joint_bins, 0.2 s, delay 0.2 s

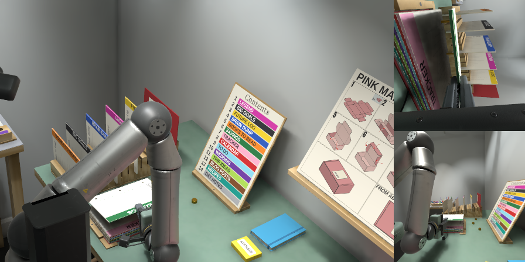R joints 88 50 -20 136 91 97 -96, 163 -356 80, 97 -21 -13, 14 0 99, 3. Torso joints 493. Camera -1069 356 1282, 68 -49 -54, -56 -83 6

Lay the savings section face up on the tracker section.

128 131 129 127 129 128 126 1 128
